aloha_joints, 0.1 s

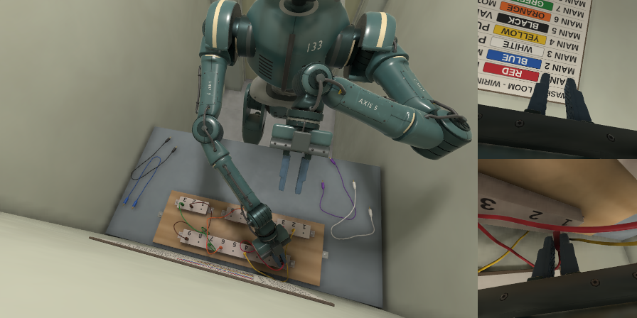R joints 67 -1 -93 45 69 -31 9, 634 97 61, 48 46 -74, -70 71 -1, 9. L joints 96 24 -69 114 47 -104 76, 509 57 451, 83 0 -56, 0 100 1, 22. Torso joints 454. Base. Camera 676 18 906, -41 -16 -90, -24 97 -6
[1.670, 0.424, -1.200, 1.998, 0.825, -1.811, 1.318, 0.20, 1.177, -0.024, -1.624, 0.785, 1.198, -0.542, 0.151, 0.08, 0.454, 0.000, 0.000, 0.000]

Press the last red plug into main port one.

[1.668, 0.425, -1.201, 1.987, 0.825, -1.803, 1.312, 0.20, 1.146, -0.069, -1.615, 0.683, 1.254, -0.551, 0.061, 0.00, 0.454, 0.000, 0.000, 0.000]
